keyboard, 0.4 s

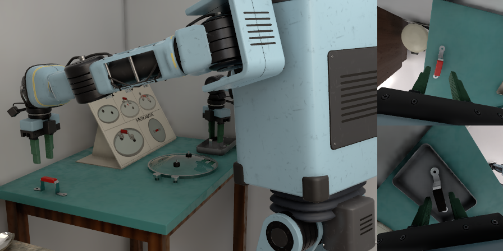R 104 482 1729, 0 100 0, 60 0 -80, 38. L -426 420 1305, 0 100 1, 45 -1 89, 41. Base. Camera 528, 0 24 97, 100 0 0

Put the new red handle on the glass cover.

R> d1 r42 s11 q2
